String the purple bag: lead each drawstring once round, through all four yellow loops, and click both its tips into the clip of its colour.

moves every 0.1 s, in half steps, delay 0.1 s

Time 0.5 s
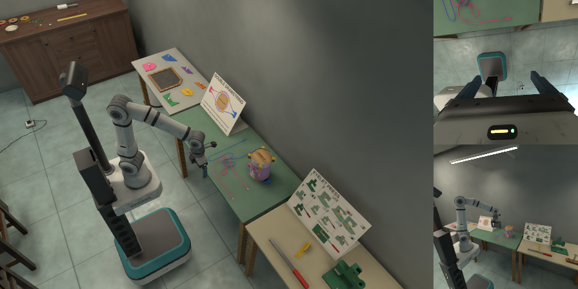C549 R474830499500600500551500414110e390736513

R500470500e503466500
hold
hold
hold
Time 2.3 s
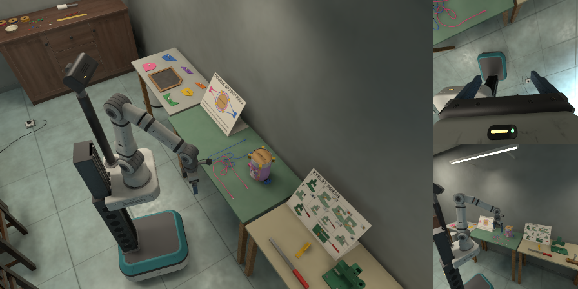C549 R467825469500600500524500403110e391729508

B500499379
B501496383
B500497390
B498499396
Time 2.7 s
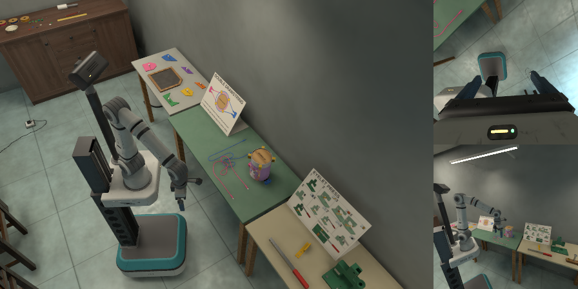C549 R456825447500600501500501400110e391729502

B500496407
B503492425
B500496443
R500498507 B499497456
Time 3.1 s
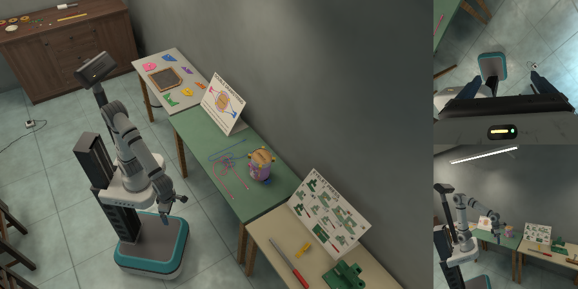C549 R443826430500600501481501402110e389729498

R495494511498498499500 B500495472
R505502496 B501494481
B507495485
R501498506 B515495485
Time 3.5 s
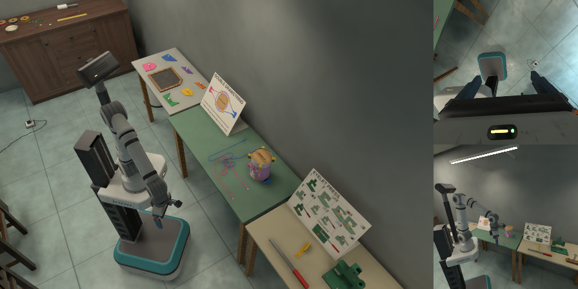C549 R438825427500600501476501403110e389729497

B524495486
B532496489
B538497489
B544498486
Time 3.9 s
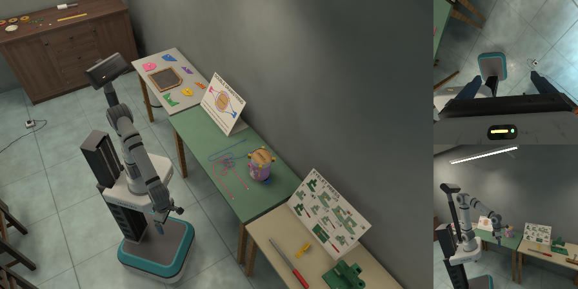C549 R443825419500600500469501405110e396729493

B549498481
B552498477
B554498474
B554498471
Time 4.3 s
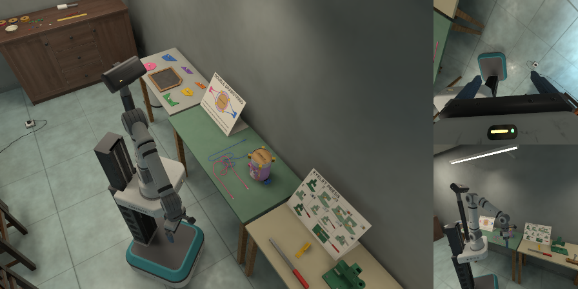C549 R457825409500600500464500407110e413729485

R498500499 B553498470
B550498470
B546497472
B541497477
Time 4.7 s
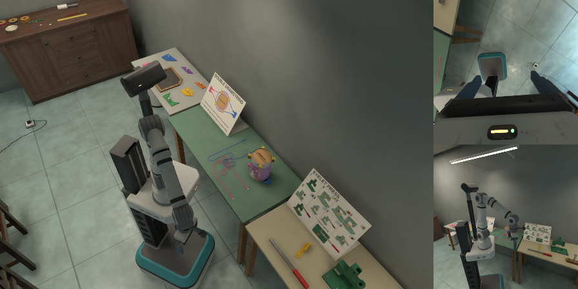C549 R468825396500600500456500410110e432729475

B534497484
B527497490
B519496496
B510496502
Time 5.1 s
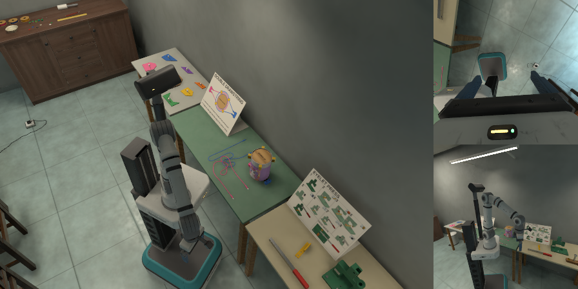C549 R475825387500600500451500413110e445729468

B503495506
B499495512
B498495522
R502500501 B498496532
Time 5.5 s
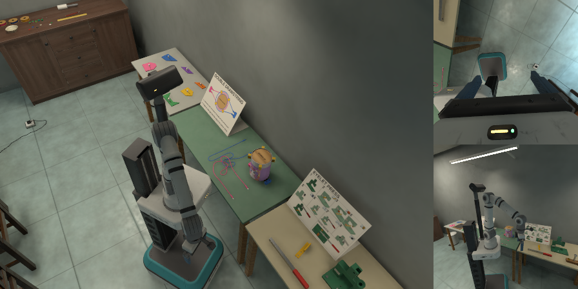C549 R477825387500600500451500413110e447729467

R502500501 B498496545
B498495558
R500500500 B498496569
R502500501 B499496580
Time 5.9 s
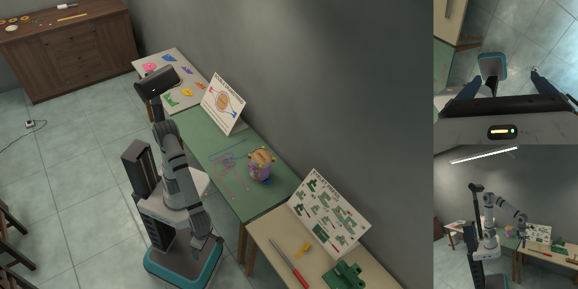C549 R485825391500600500459500409110e448729468

B498496592
B499496603
R497500500500498500500 B501498610
B501498615
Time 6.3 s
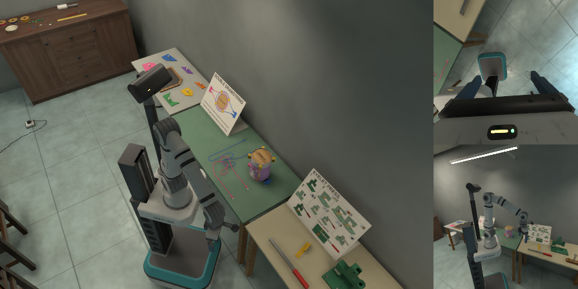C549 R500825403500600501476501403110e450729471

B499495617
B501498617
B503501615
B500497615
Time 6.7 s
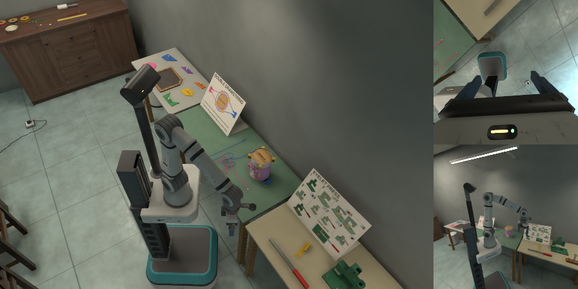C549 R518825423500600501502501400110e452729476

B497495610
B502502595
B503504593
B501498586
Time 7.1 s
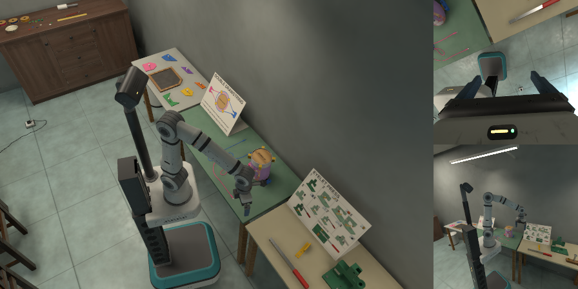C549 R530825447500600500527500404110e453729482

B502499584
B503504572
R506500519 B502502567
R500500500 B500499558
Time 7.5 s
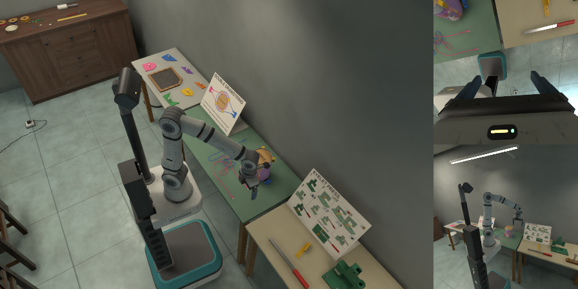C549 R536825466500600500544500410110e453729486

B501502547
R502500501500502500500 B501504536
B500502525
hold
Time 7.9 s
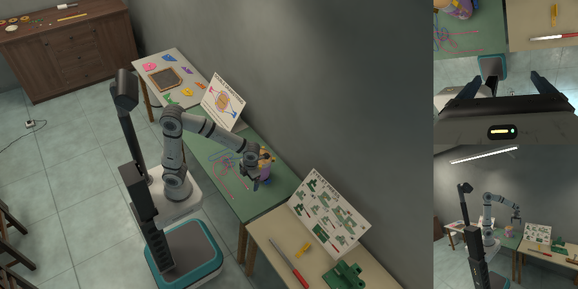C549 R537825475500600500551500414110e453729488

R497500490
hold
R502500504
hold
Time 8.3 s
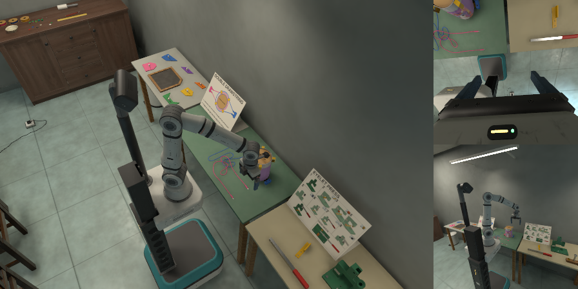C549 R537825476500600500552500415110e453729488

hold
hold
hold
hold
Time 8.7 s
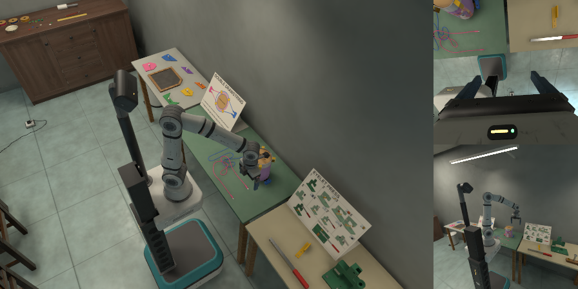C549 R537825476500600500552500415110e453729488

hold
R504522540500510500460 B500500500
R510544576500520500460
R512554597500524500460
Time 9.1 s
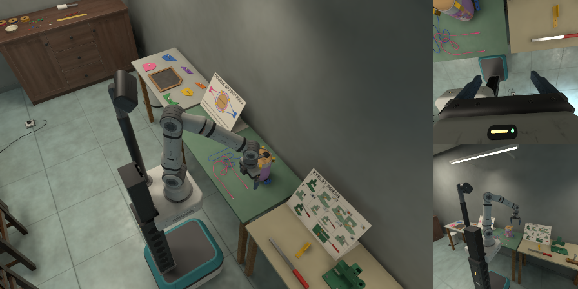C549 R537828480500600500548500413110e453729489

R512552597500524500500
R512554597501524498460
R512554597501524498460
R511554599503524500460
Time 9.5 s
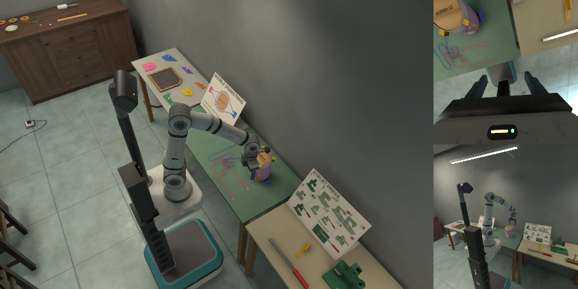C549 R540839500500600499533499406078e461730491

R511554599503524500464
R512554597503526500500
R512554597501526498500
R512554597501524498500
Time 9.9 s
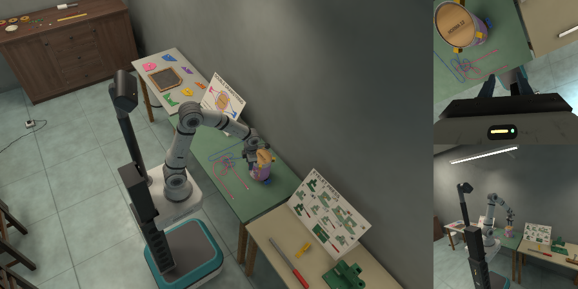C549 R542850519499600500516500401042e471733498

R512554597501524498500
R512554597503524500500
R512554597503524500500
R512554597503524500500
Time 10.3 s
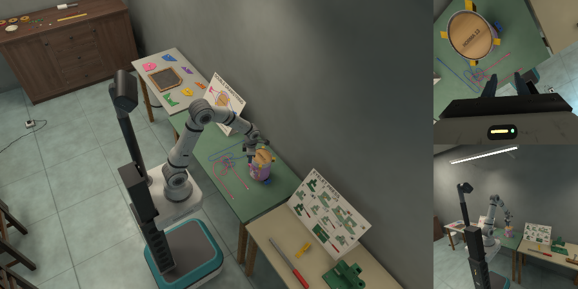C549 R544861539500600500499500400037e482738508

R511554599500524500500
R511554599500526500500
R511550591501524498500
R508532557503514500500
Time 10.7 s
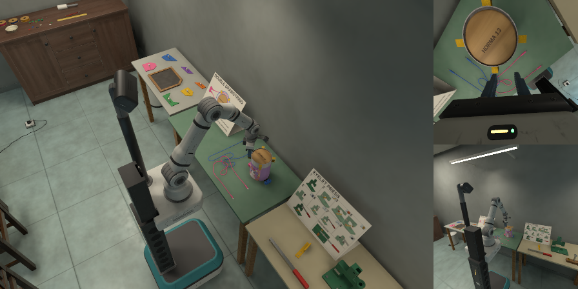C549 R546872559500600499481499402037e491746521

R504512522
hold
hold
R503516500
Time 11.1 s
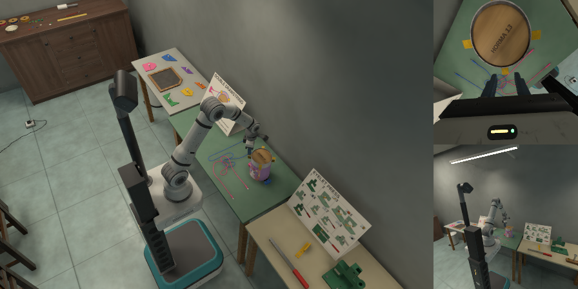C549 R547875564500600500477500403037e494750526

R507532500501502498500
R507542500
R503538500
R500526500
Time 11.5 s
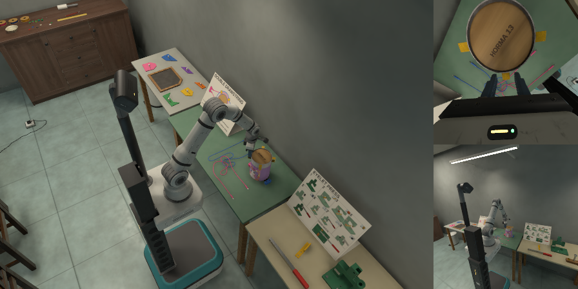C549 R548882564500600500476500403037e496753527

R500512500
R500510500499500502462
hold
hold
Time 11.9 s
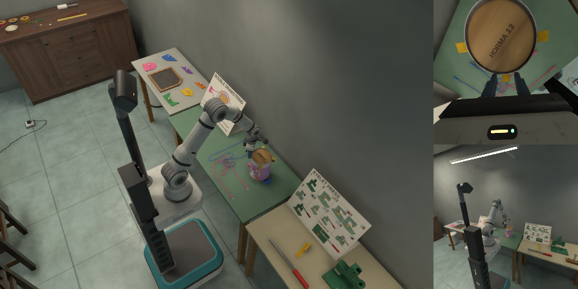C549 R548883564501600501476501403037e498754528

hold
hold
hold
hold
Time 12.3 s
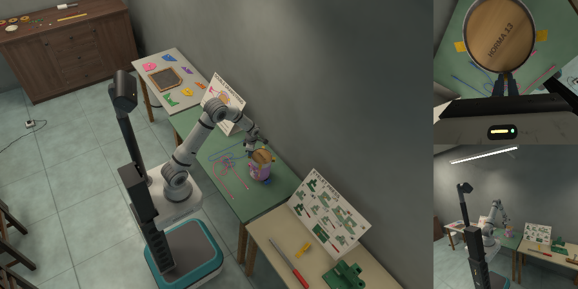C549 R547883563500600501476501403004e498754528

hold
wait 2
R503506502
R503502502
R502496504501498498500
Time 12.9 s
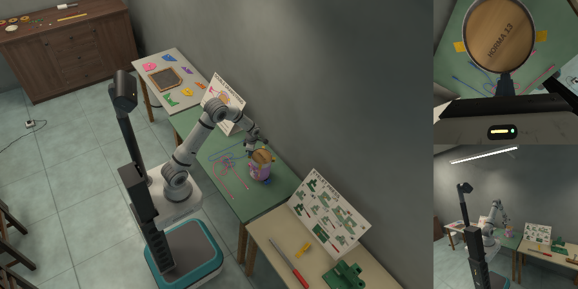C549 R547883563500600500476500403000e498754528

R499492504501498498537
R495488504
R495488504500498500500
R495490504500496500500
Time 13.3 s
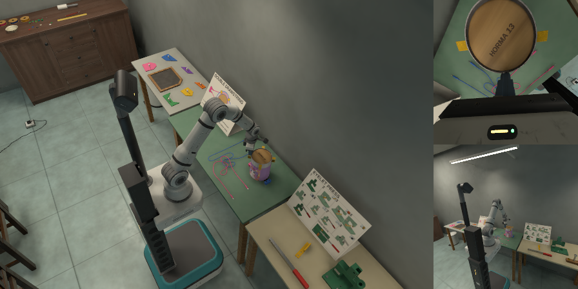C549 R547881564500600500477500403000e497753528

R495492504
R496494502
hold
hold
